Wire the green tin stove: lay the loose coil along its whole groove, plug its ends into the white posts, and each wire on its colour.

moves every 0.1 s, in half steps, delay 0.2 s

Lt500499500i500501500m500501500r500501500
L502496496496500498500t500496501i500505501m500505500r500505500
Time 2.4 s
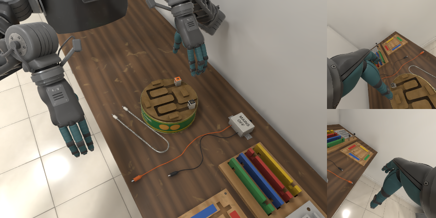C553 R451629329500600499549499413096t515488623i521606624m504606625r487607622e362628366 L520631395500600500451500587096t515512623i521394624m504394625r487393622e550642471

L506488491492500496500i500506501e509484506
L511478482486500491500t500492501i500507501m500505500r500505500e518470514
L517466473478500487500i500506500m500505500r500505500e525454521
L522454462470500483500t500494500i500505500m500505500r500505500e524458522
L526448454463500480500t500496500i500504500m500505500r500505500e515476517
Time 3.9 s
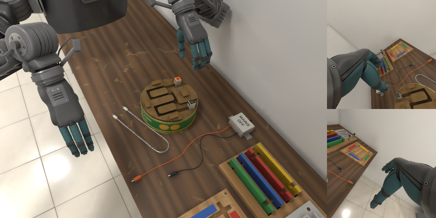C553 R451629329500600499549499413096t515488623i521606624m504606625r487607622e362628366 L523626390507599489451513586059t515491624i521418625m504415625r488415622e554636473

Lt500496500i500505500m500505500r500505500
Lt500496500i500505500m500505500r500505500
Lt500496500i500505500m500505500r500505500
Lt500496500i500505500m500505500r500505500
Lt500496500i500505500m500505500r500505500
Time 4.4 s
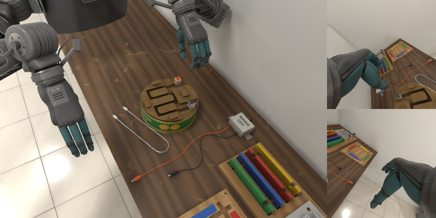C553 R451629329500600499549499413096t515488623i521606624m504606625r487607622e362628366 L523626390507599489451513586045t515485624i521426625m504423625r488423622e554636473

Lt500496500i500505500m500505500r500505500
Lt500496500i500505500m500505500r500505500
Lt500495500i500505500m500505500r500505500
Lt500495500i500505500m500505500r500505500
Lt500495500i500506500m500505500r500505500
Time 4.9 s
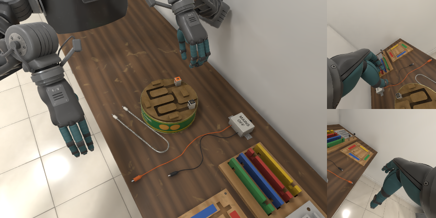C553 R451629329500600499549499413096t515488623i521606624m504606625r487607622e362628366 L523626390507599489451513586030t515478624i521434626m504432625r488432622e554636473

Lt500495500i500506500m500505500r500505500
Lt499495500i500506500m500505500r500505500
Lt499495500i500506500m500505500r500505500
Lt500495500i500506500m500505500r500505500
Lt500495500i500506500m500505500r500505500
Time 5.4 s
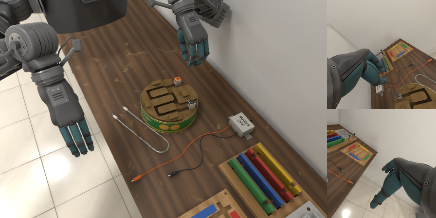C553 R451629329500600499549499413096t515488623i521606624m504606625r487607622e362628366 L523626390507599489451513586016t515472625i521442626m504439625r488439622e554636473

Lt500495500i500505500m500505500r500505500
Lt500495500m500505500r500505500
Lt500495500m500505500r500505500
L503502500497500500500t500494500
L508504497493500498500t500494500e506500515
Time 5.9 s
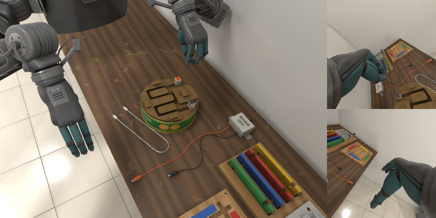C553 R451629329500600499549499413096t515488623i521606624m504606625r487607622e362628366 L523626390507599489451513586001t515464625i521450626m504447626r488446622e554636473

L520510490489498496500t500498499i500500499e514494529
L536516488484496492500t501489496i500506497m500504498e522488546
L555520494479496488500t500496498i500502499m500502499e528486569
R513508515 L506498515503502500500t501495499i500501500 B500500500
L511498514
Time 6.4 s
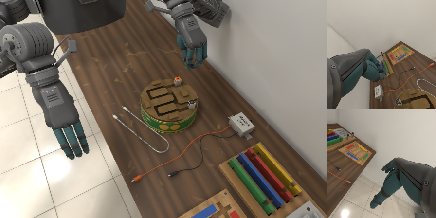C553 R449629327500600499548499413096t515488623i521606624m504606625r487607622e362628366 L522627387508598483452519586000t514460624i521452625m504451625r488449622e555636476

hold
hold
L517498510500498497500
L510498507502500499500t501497498i500501499e496508495
Le494512492
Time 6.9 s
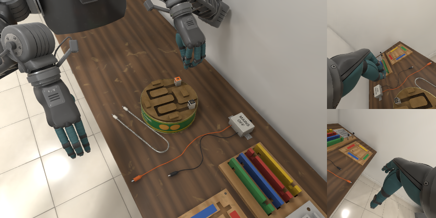C553 R449629328500600499549499413096t515488623i521606624m504606625r487607622e362628366 L521627387507598484453518586000t515460625i521450626m504451625r488449622e555636475

Lt501496498e490520490
L511502504e490522493
L508498504t501495499e500500500
hold
L499500498500500500500 B500500500
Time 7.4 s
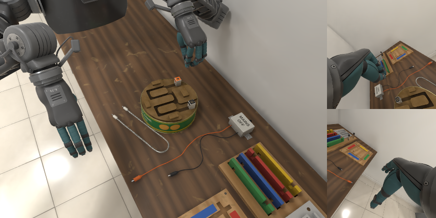C553 R451629329500600499549499413096t515488623i521606624m504606625r487607622e362628366 L523627388508599485453517587000t514461624i521452625m504451625r488449622e554637474

R503500500
hold
L500500500
hold
Lt501496499
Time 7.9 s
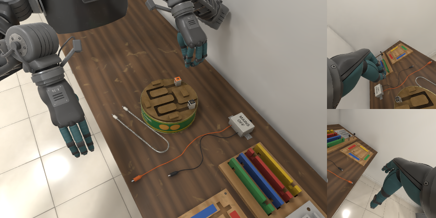C553 R451630329500600499549499413096t515488623i521606624m504606625r487607622e362628366 L522628388508599485453517587000t514461624i521452625m504451625r488449622e553638474

Le487522489
Li500499500e472544476
Lt500496498e461556467
Le455556466
Le451552467
Le454544472
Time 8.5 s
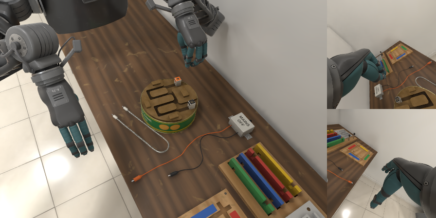C553 R451630329500600499549499413096t515488623i521606624m504606625r487607622e362628366 L522627388507599485453517587000t514461624i521452625m504451625r488449622e549645470

Li501498500
hold
hold
Li500498500
hold
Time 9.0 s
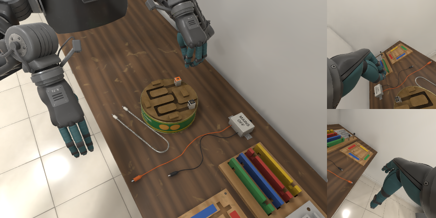C553 R451630329500600499549499413096t515488623i521606624m504606625r487607622e362628366 L522628388508599485453517587000t514461624i521452625m504451625r488449622e540654465

L500500497497500500500
L503502488492500496500
L505504474484498492500
L507508452475498486500
L509508438466498481500
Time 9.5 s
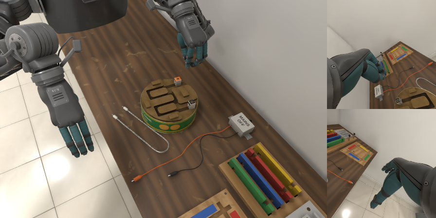C553 R451630329500600499549499413096t515488623i521606624m504606625r487607622e362628366 L523627387509598482453520586000t514461624i521452625m504451625r488449622e540654465

L512510432463498477500
L511510437465498479500
L508508454474498485500
L506504471483500490500
hold
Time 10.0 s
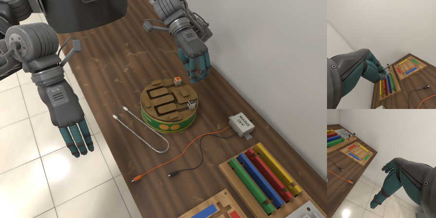C553 R451630329500600499549499413096t515488623i521606624m504606625r487607622e362628366 L526629370525586456458551575000t514461624i521452625m504451625r488449622e539660470

hold
hold
Le490512497
Le466530488
Le446546480
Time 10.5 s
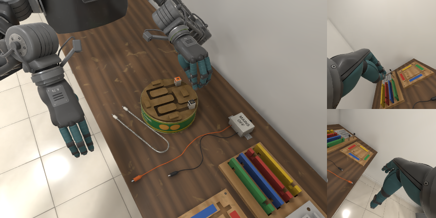C553 R451630329500600499549499413096t515488623i521606624m504606625r487607622e362628366 L527629368527583451460556572000t514461624i521452625m504451625r488449622e539660470

Le433550477
Le429546478
Le423542477
Le421536477
Le418532476
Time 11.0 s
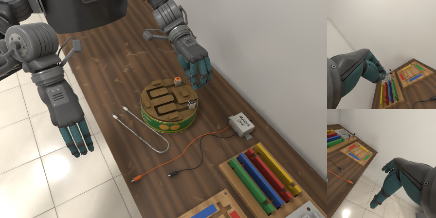C553 R451629329500600499549499413096t515488623i521606624m504606625r487607622e362628366 L526629368527583451460556572000t514461624i521452625m504451625r488449622e526670466

Le418526476
L500502500500498500500e438518484
Lt501497499e470508493
hold
hold
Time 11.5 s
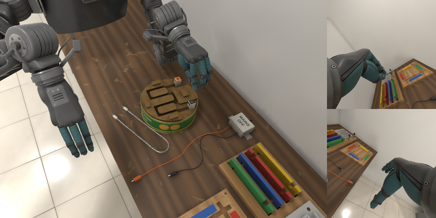C553 R451630329500600499549499413096t515488623i521606624m504606625r487607622e362628366 L526630368527583451459556572000t514461624i521452625m504451625r488449622e506678461

hold
hold
B494500504
B480500514
B463500526
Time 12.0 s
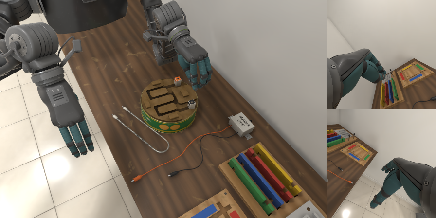C553 R451629329500600499549499413096t515488623i521606624m504606625r487607622e362628366 L527629368528583451459556572000t514462624i521452625m504451625r488449622e506677461

B451501535
B448502537
B455503532
B469503522
hold
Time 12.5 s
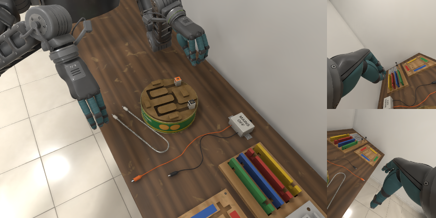C553 R456630351500600500557500418096t515488623i521606624m504606625r487607622e364628377 L528630397532583454452556568000t514462624i521452625m504451625r488449622e499677484

hold
hold
hold
hold
hold
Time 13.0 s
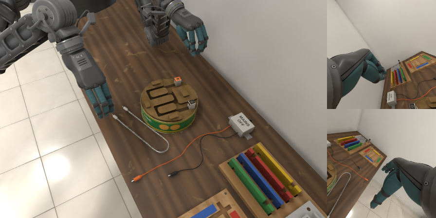C553 R458629355500600499559499419096t515488623i521606624m504606625r487607622e365628382 L528629404534583455450556566000t514462624i521452625m504451625r488449622e496677494

hold
hold
hold
hold
R500494500 L500494500
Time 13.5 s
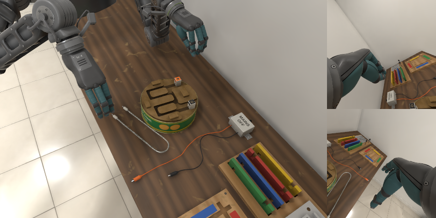C553 R458630356500600499559499420096t515488623i521606624m504606625r487607622e365628382 L528630404534583455450556566000t514462624i521452625m504451625r488449622e496677494

R500480500e500482500 L500482500e500482500
R500464500e500464500 L500464500e500464500
R500450500e500452500 L500450500e500452497
R500448500e503452500 L500448500e502452493
R500452500e503456500 L500452500t501496499e502454496
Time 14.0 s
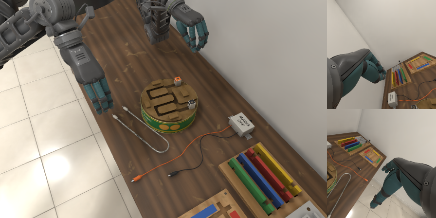C553 R458624356500600499559499420096t515488623i521606624m504606625r487607622e365625382 L528624404534583455450556566000t514462624i521452625m504451625r488449622e496674493

R500456500e500458500 L500458500e500456500
R500464500e498460501 L500464500e498460504
R500474500e496466501 L500476500e497468510
hold
hold
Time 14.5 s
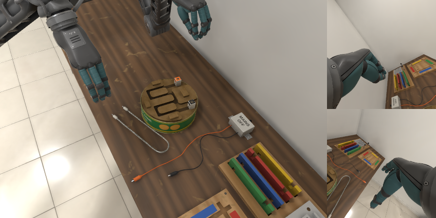C553 R458613356500600499559499420096t515488623i521606624m504606625r487607622e366613381 L528613404534583455450556566000t514461624i521452625m504451625r488449622e496662493

hold
hold
hold
R500500500m500499500
Ri498500500m500488501r500494501
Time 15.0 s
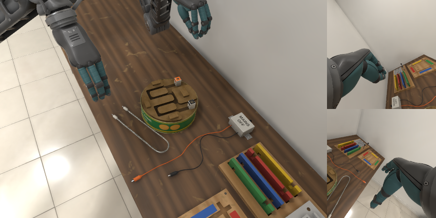C553 R458612356500600499559499419096t515488623i521606624m504606625r487607622e365611382 L528613404534583455450556566000t514461624i521452625m504451625r488449622e496660494

Ri496500500m500457488r500467498
Ri495500500m501442464r502438474
Rm502456455r502445453
Ri498500500m502481466r504471450
Rr501493473
Rm501498493
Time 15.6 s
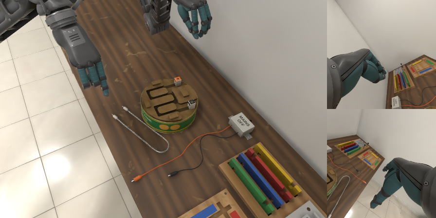C553 R458612356500600499559499420073t515488623i516605624m505548593r489546597e365611382 L528613404534583455450556566000t514461624i521452625m504451625r488449622e496660494

Rm500499495r500500495
Lt501498499i501494501
Lt500508502i501485504m500505494r500503498
Lt500523503i500466504m501512477r502513485
Lt499541502i497452500m502509460r503517463
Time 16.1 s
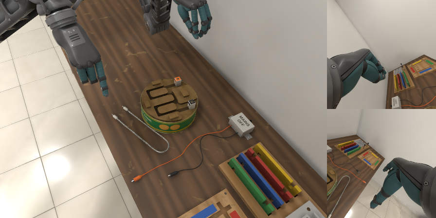C553 R458612356500600499559499420072t515488623i515606624m506543575r490540566e365611382 L528613404534583455450556566000t514461624i521450625m504451624r488449622e496660494

Lt500544497i496461497m501499459r502509454
Li496478496r500499465
Lt501514496i496488496m500496491
Lm500499498
Lr500498497
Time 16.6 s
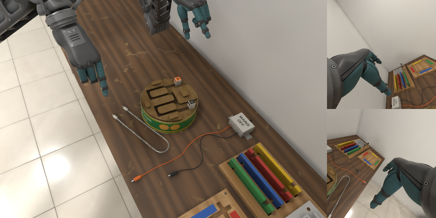C553 R458612356500600499559499420072t515488623i515606624m506543574r490540566e365611382 L528613404534583455450556566067t514510623i518400626m506457575r490463571e496660494

Lt501500500r500498497
hold
Lr500499499
hold
R500502500500498500500t500506502i500494502 L501502502t500487502i500512502
R502510506500494500500t500512501i500489501 L504512505504502502500t500483500i500518499e519500516
R502524516500486500500t500511501i500488501 L509528513508504504500t500484496i500516496e540500530
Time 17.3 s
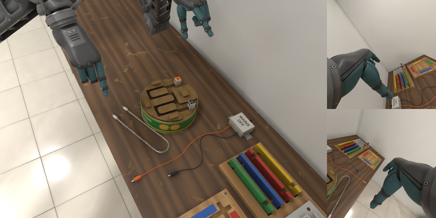C553 R458612356500600499559499420072t515488623i515605624m506543574r490540566e365611382 L528613404534583455450556566071t515512623i515394624m506457575r490460566e496660494

R506544528500474500500t500511499i500489496 L518550521513506508500t500488490i500513486e556502553
R507562537500462500500t500509495i500488489 L525574531518508511500t501488484i501512484e557504567
R507578547500452500500t500511488i501487483 L530592540523512515500t501489487i501510488e541510572
R509588553502446499500t501511483i501489486 L533606545527514517500t501487492i501510496e520518567
R509592556502444499500t501510487i501490493 L534610547529514519500t501490497i501510499
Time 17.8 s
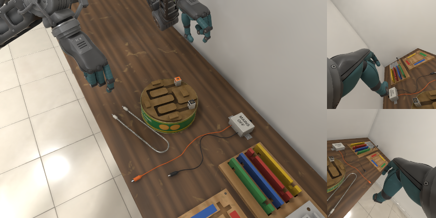C553 R459622362500600499575499434042t515506622i516583618m506543574r490540566e361616383 L532625409527589463451546574032t516487612i516422610m506457575r490460566e506661503

R509592556502444499500t501512493i501490499 L535610544529512519500t500495499i500505500
R510592557500442500500t500510498i500495500 L532598541525512517500t500495500i500502500
R512592556500442500500t501509499i501495500 L525582534522510513500t500498499i501505498m500500498r500500499
R510592554500444500500t499500499i500497499 L518558524516508508500t500501500i500503500m500499500r500500501
R510592554502444499500t500505497i502490495m500500497r500500498 L512538513509504506500t500498500r500500501
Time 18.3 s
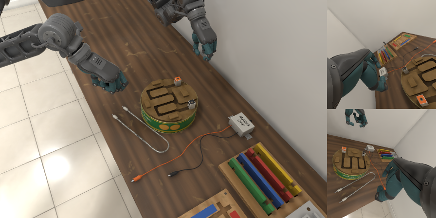C553 R462646376500600499598500479018t517523607i517569608m506543574r490540566e353626387 L539651421509598483455519587015t517475607i517431608m506457575r490460566e509665518

R509592556502444499500t500501500i500499500m500501500r500500501 L508518507505502504500t501495499i501505499m500499500r500500499
R512592556500444500500t501502501m500500501r500500501 L502506503t501486495i502513494m500500497r500500497
R511590552500446500500t501501500i500499501m500500501r500500501 L500498500500500500500t500498499i500503499m500501500r500500499
R510586550500448500500t501509497i502490496m500500497r500500497 Lt500503501i499495502m500500501r500500501
R508582544500454500500t500501500i500501500m500501500r500500499 Lt500507503m500500502
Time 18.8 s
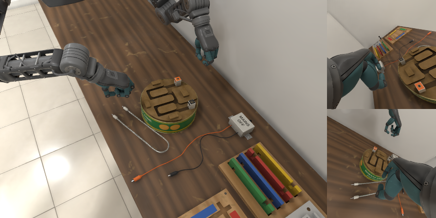C553 R465670390500600500596500528012t517527606i518566607m506543574r490540566e354635391 L542658424505599490457512590002t518466604i519442604m506456572r490460564e510665522

R507578540500458500500t500498502m500500501r500500501 Li499495502
R507574537500464500500m500500502 L500500500
R505572534500468500500t500498501r500500501
R506562528500472500500
R504554522500476500500e523512508
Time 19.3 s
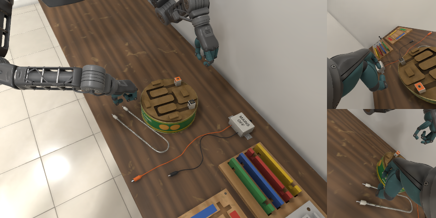C553 R467690401500600500579500561011t518528607i518566607m506544574r490540566e361643395 L542658424505599489457512589012t518472606i517434608m506457574r490460566e509665522

R503538518500482500500
R500524510500488500500
R501512504
R501504502
hold
